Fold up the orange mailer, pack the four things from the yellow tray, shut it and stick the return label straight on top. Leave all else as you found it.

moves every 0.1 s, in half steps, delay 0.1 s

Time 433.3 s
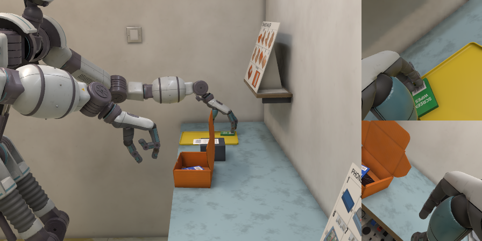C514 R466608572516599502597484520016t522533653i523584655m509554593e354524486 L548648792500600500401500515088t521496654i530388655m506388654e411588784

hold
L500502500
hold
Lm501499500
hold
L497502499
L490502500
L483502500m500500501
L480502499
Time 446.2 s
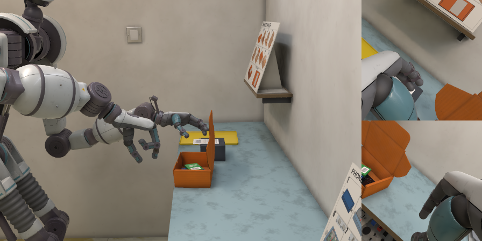C514 R466608572516599502597484520016t522533653i523584655m509554593e354524486 L509622688558543431424499435090t521497653i530387655m506387654e351640725

Rt500474503i502528502m498513538
Rt500462500i505536499m497549556
Rt501470498i505530497m498573545
Rt500480496i505518497m499560520
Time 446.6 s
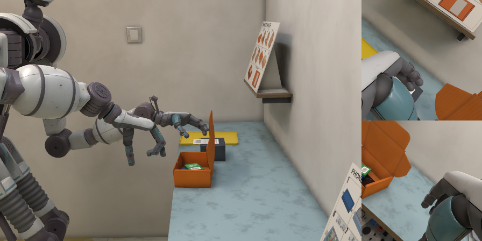C514 R466608572516599502597484520081t521500655i526618656m506584646e354524486 L509623688558543431424499435090t521497653i530387655m506387654e350640725

Rm500528502
Rm500510499
hold
R508494516502500496500t500504501i500497501m500496500 Lt500496500i500503500m500504500
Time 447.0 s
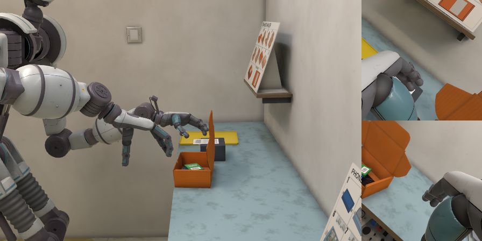C514 R466608572516599502597484520119t521487652i530629654m505629655e354524486 L509623688558543431424499435090t521497653i530387655m506387654e350640725

R523482548502500489500t500508501i500493501m500491500 Lt500495500i500504500m500505500e503498515
R533474574503498483500t500510501i500491501m500489500 L500500500t500495500i500504500m500505500e502496525
R540472584505498482500t500510500i500492499m500490500 Lt500495500i500504500m500505500e505496528
R541472581505500482500t500510500m500489500 L502500499500500500500t500495500i500504500m500505500e504496527
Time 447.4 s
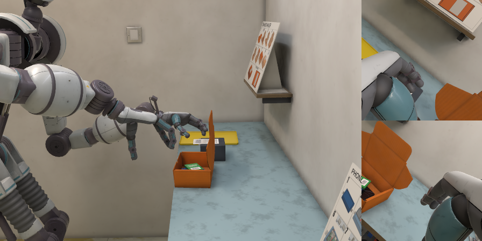C514 R471604582524597504595475520101t521496653i529617657m506619655e362525487 L509622688558544431424499435080t522492653i530391655m506392654e351639727

R538472581504500481500t500511500i500499497m500489500 Lt500496500i500504500m500505500e505496528
R538470581505498479500t500511500i500497499m500489500 L499496498t500496500i500504500m500505500e505494525
R538470581505498479500t500511500i500493500m500490500 Lt500496500i500505500m500505500e504494527
R538470581504498481500t500510500i500491500m500489500 Lt500496500i500505500m500505500
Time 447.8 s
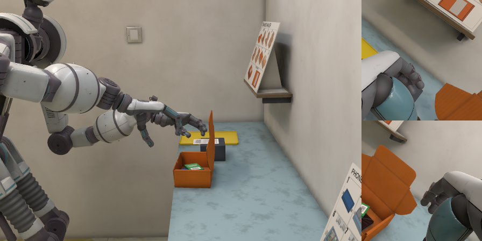C514 R480598599537593508591463519079t521510653i530613654m506605655e380527491 L509622688558544432424500435069t522487653i530397655m506399654e352638732

R538472581505498482500t500510500i500490500m500489500 L500500500t500496500i500505500m500505500
R539474580505500482500t500509500i500490500m500489500 Lt500496500i500505500m500505500
R539472580504500481500t500508500i500489500m500490500e588520544 Lt500496500i500505500m500504500
R545472573505500482500t500508500i500489500m500495500e582514546 L500498500t500496500i500505500m500504500
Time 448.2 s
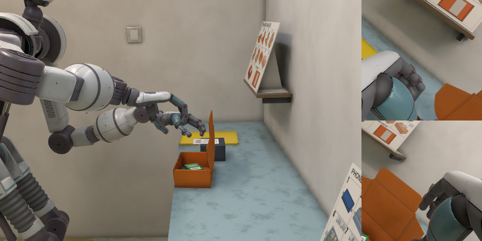C514 R488592616548587510585451518053t521522653i529600655m506591655e397531498 L509622688558544432424500435058t522482653i530403655m506405654e352638734

R559470562504498485500t500509500i500489500m500495500e572508545 L500498500t500496500i500505500m500504500
R572470545502498489500t500502500i500489500m500496500e561500541 L500498500502500499500t500496500i500506500m500504500
R582474529t500503500i500495500e551492533 Lt500496500i500506500m500504500
R589472517t500499500i500499500m500499500e543486531 L499498498t500496500i500506500m500504500
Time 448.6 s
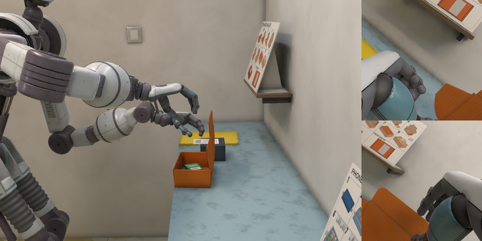C514 R502586627556582512580443518036t521529653i529586655m506585655e413532507 L509622688559544432424500435047t522477653i530410655m506410654e352638734

R590472511t500504499i500499499m500498499e539484529 L499498498t500496500i500506500m500504500
R571478508t500501500i500499500m500499500e530488523 Lt500496500i500506500m500504500
R536490502t500502500 Lt500496500i500506500m500504500
Rt500505499i500497500m500499500 Lt500495500i500506500m500504500
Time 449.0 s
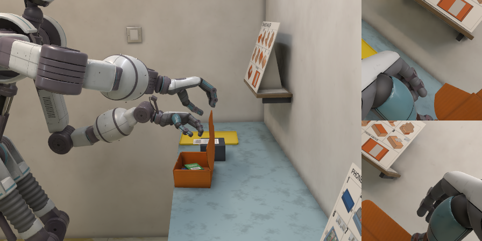C514 R518582630555582512580443518032t521531653i529585654m506583654e421529512 L509622688559544432424500435036t522473653i530418655m506415654e352638734

R499498498t500501500i500499500m500501500 Lt500495500i500506500m500504500
Rm500501500 Lt500495500i500506500m500504500
Lt499495500i500506500m500504501
Lt499495500i500506500m500504501
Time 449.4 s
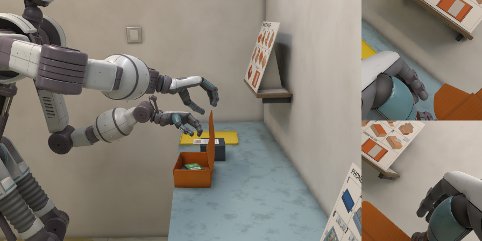C514 R518581630556582513580443518030t521533653i529584654m506584654e422529513 L509622687559544432424500435024t522467653i530425655m506421654e352638734

R501502502 L503502501t500495500m500505500
Lt500495500m500506500
L500500500t500495500m500506500
Lt500495500
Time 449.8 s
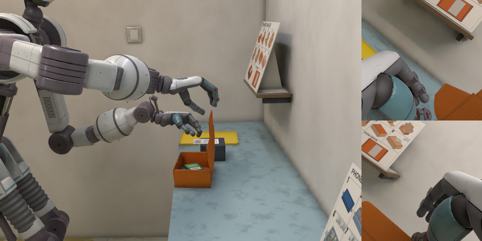C514 R518581630556582513580443518031t521533653i529584654m506584654e422529513 L509622688559544432424500435012t521461653i530430655m506427655e352638734

Lt500495500
R500506500 Lt500498499i500501499m500501499
R499530498 Lt500497500i500499500
R497556495501500502500 Li500499500
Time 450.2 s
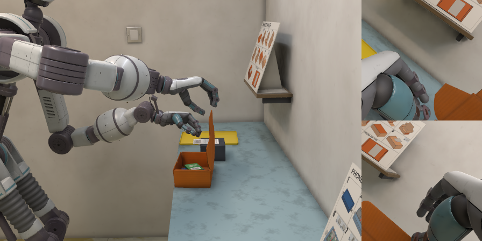C514 R518582630556582513580443518031t521533653i529584654m506584654e422530513 L509622688559544432424500435005t522456653i529431654m506430654e352638734

R497562495e499526503
R499546498
R501524502
hold
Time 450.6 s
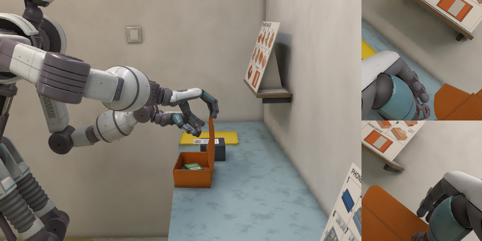C514 R518593629555582513580443518031t521533653i529584654m506584654e422534514 L509622687559544432424500435004t522454653i530430655m506430654e352638734

hold
hold
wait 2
Rt500503500i500497500m500496500
Rt500505500i500496500m500495500
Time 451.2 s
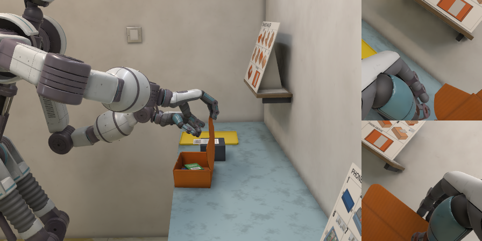C514 R518593629555582513580443518031t521533653i529584654m506584654e422535514 L509622688559544432424500435003t522454653i530430655m506430654e352638734

Ri500495500m500495500
Rt500504500i500495500m500495500
Rt500504500i500495500m500495500
Rt500504500i500495500m500495500
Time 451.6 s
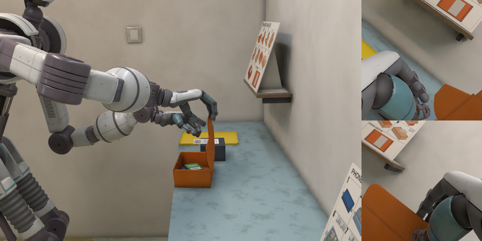C514 R518593629555582513580443518019t521538653i529578655m506577655e422535514 L509622688559544432424500435003t522454653i530430655m506430654e352638734

Rt500504500i500495500m500495500
Rt500504500i500495500m500495500
Rt500504500i500494500m500495500
Rt500504500i500494500m500495500
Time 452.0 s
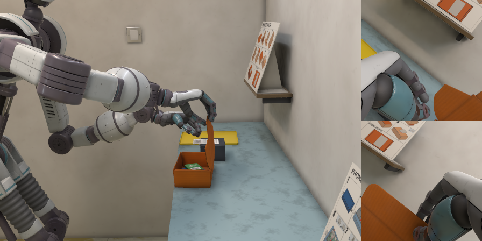C514 R518593629555582513580443518008t522543653i529573655m506571655e422535514 L509622688559544432424500435003t522454653i530430655m506430654e352638734

Rt500499500i500499500m500495500
Rt500504498i500496498m500499499
R500502500t501510497i500493497m500499498
Rt501513496i500491497m500499498
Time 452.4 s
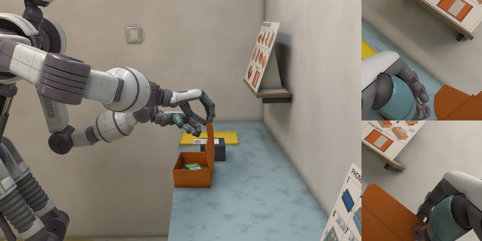C514 R518593629555582513580443518004t522544653i529571655m506566654e422535514 L509622688559544432424500435003t522454653i530430655m506430654e352638734

hold
Ri500490497
Rm500499500
Rt500511497
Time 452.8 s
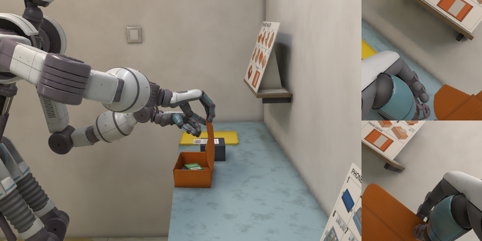C514 R518594629555582513580443518001t522546653i530570655m506565653e422535514 L509622688559544432424500435003t522454653i530430655m506430654e352638734

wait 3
R500498500
hold
hold
R492502498503500486500
R484506498506500474500
R479512497506498467500t500512496i499489496m500498499
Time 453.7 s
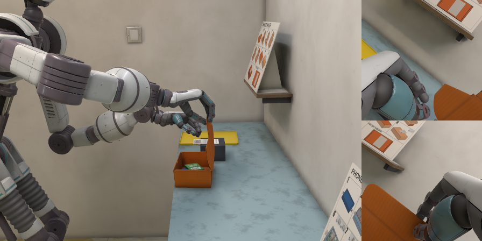C514 R518593629558581513579441517001t522546653i530570655m506565653e422536514 L509622688559544432424500435003t522454653i530430655m506430654e352638734

R482512498507498464500e479552497
R481514501508500466500e484548501
R482514502508500466500e486548505
R482518502508500466500e488552508
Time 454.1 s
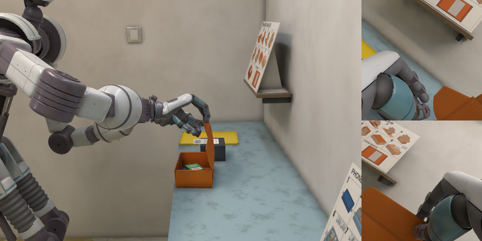C514 R514595629574565517563424514000t521547653i529570655m505565653e417547513 L509622687559544432424500435003t522454653i530430655m506430654e352638734

R481522501509498463500e491554511
R481528501509498463500e496554515
R484532501508500466500
R487540502508500466500t502509498m501496499
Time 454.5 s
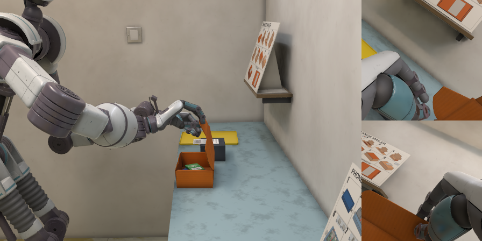C514 R511597630588544520543410510000t521548652i529572655m505566653e415556514 L509622688559544432424500435003t522454653i530430655m506430654e352638734

R488550501508500466500
R491558501508498466500t502506498i500486495m501494497
R492556503508498468500
R497538502505500479500e511534531
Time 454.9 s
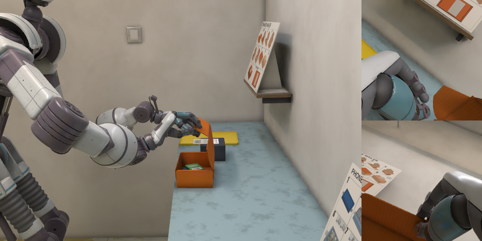C514 R508603630595521522520402504000t521550652i529570655m506567654e416568520 L509622688559544432424500435003t522454653i530430655m506430654e352638734

Rt503508498i500492497
hold
hold
Rt503512496i500492497m500492497
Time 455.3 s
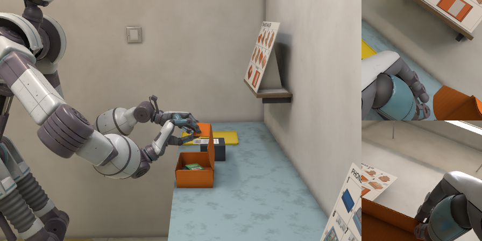C514 R507607630597511522511401502000t521548652i530567654m506567654e417572524 L509622688559544432424500435003t522454653i530430655m506430654e352638734

Rt504519493i499487495m500490495
Rt504520493
Ri499486495m501489495
hold
Rt505520492
L506502501
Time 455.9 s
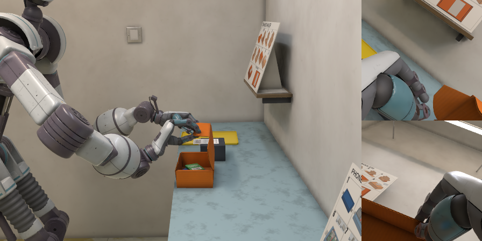C514 R507607630597511522511401502000t520549652i529567654m505567654e417572524 L509622688559544432424500435003t522454653i530430655m506430654e352638734

L527506515500502500500
L555508528498506501500e554482555
L585504529499512503500e587470574
L595496515501514502500e600466562
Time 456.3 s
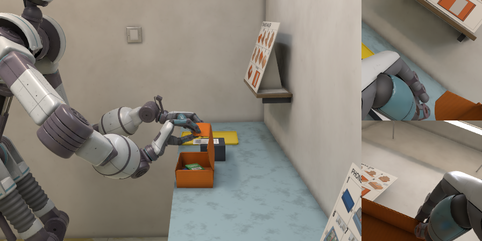C514 R507607630597511522511401502000t521549652i529567654m505567654e417572524 L516623691557544430422500437003t522454653i530430655m506430654e357637738

Rm501488493 L569494484500506500500
L529498454500496500500
L487502439500488500500e491520434
L463500443500484500500e472518451
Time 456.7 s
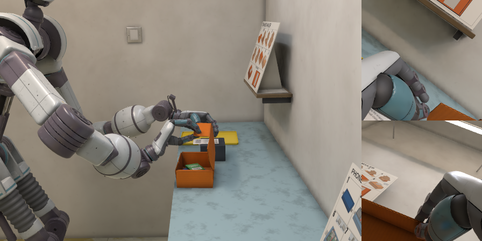C514 R507607630597511522511401502000t520549652i529566654m504566653e417572524 L528622687555544429421499439000t520450652i530430655m506430654e371633741

L451504449500484500500e464512476
L452504450500490500500e468508492
L456504443500496500500i500507498e477504499
L463502438i501508498e491502504
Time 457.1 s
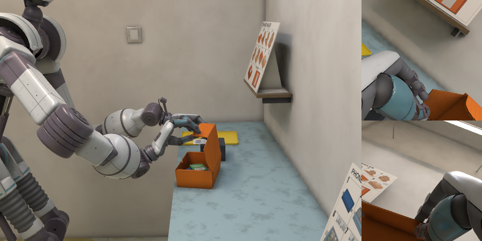C514 R507607630597511522511401502000t520548652i529566654m504566653e417572523 L518623677561545435427500432006t521454653i529424656m506430654e365636735

R499504503500498500500 L477500434i501508498e506498501
L491500434i501506498e523496501
R501504502 L509498431e540492495
L519498439i500502499e541494486
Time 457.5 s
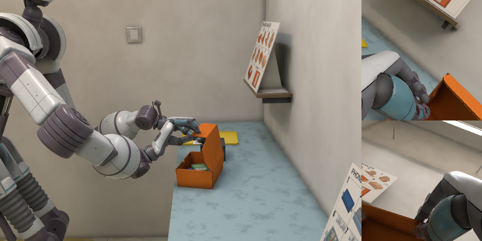C514 R507607630597511522511401503000t521548652i529566654m505565652e417572524 L514623664561544435427500431002t521454653i530432654m506430654e365636734

L516498460i499501500e527496486
Li499500500e511498495
Li500499501
Li500498501
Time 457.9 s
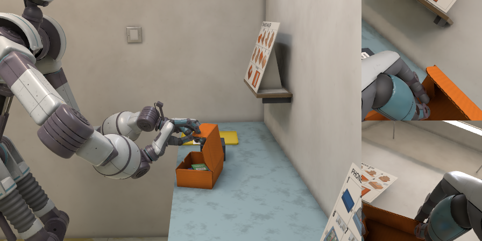C514 R507607630597511522511401503000t521548652i529566654m505565652e417572524 L516623657561544434427500432002t521454653i530433654m506430654e371635732

Li500497501
hold
Li500497501
hold
Li500497501
Li500498500
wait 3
L498502504
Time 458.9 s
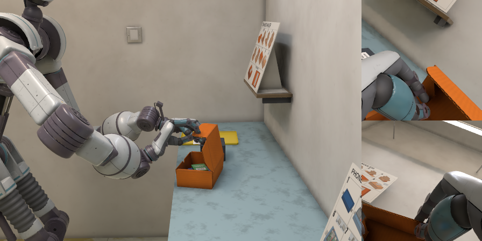C514 R507607630597511522511401503000t521548652i529566654m505565652e417572524 L516623658561544434427500432003t521454653i530430654m506430654e371635732

L478504517
L457506536
L450508558500502500500i501500500e448496566
L454506575500506500500e454486589
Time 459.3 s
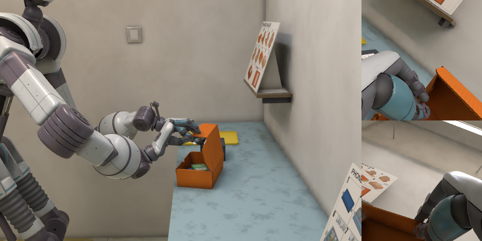C514 R507607630597511522511401503000t521548652i529566654m505565652e417572524 L511623662561544434427500432004t521454653i530429655m506430654e366636735

L463506588500508500500i500501500e459476603
L470506583500508500500e462470601
L484502554e478476568
L495502521e492490527
